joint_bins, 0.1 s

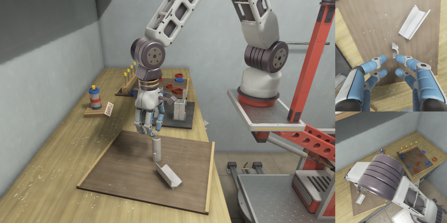R joints -32 33 107 -1 41 -31, 723 283 124, 0 -1 -100, 44 90 -1, 19, tips 18 -17 146, 18 18 146, -18 17 146, -18 -17 146. Torso joints 441. Base. Camera 672 915 531, -1 -88 -48, -100 0 1

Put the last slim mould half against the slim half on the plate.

126 129 126 127 130 127 37 128 128 128 128 128 128 128 128 128 128 128 128 128 128 128 128
